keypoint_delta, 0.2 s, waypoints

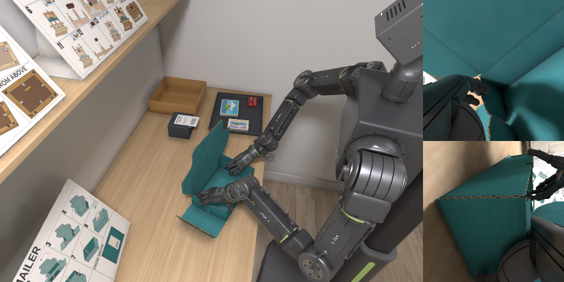R 106 933 812, -54 76 35, -54 0 -84, 28, tips 13 18 104, 18 68 106, 4 49 100, -11 46 96, -24 72 92. L 27 895 604, -5 100 2, 92 6 -39, 81, tips 12 23 96, 17 -95 101, 3 -103 97, -10 -93 101, -23 -88 86. Base. Camera 1763, 1 69 73, 100 -1 0

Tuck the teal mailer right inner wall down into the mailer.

R499500501499501496504501503t500501500i500500500m500500500r500498499l501500501 L498504501501497499509502494t500500500i500500500m500503502r500500500l499498499 B500500500
